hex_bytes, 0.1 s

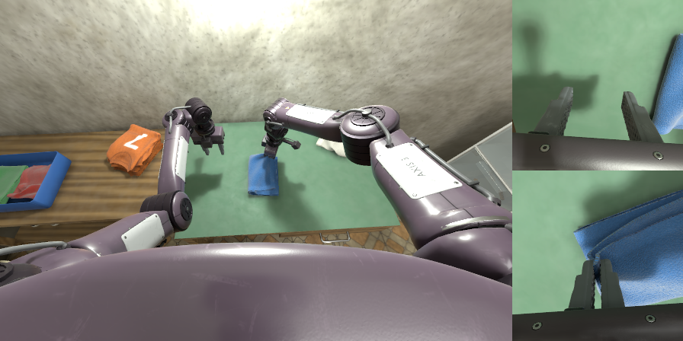R 68 703 482, -1 99 13, -30 12 -94, 6. L -169 640 454, 7 100 -4, 100 -7 -1, 52. Base. Head 0 60. Camera 778, 0 87 49, 100 0 0

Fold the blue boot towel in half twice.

81C7E48358067F476CEF1800800800800800800876800800800800800
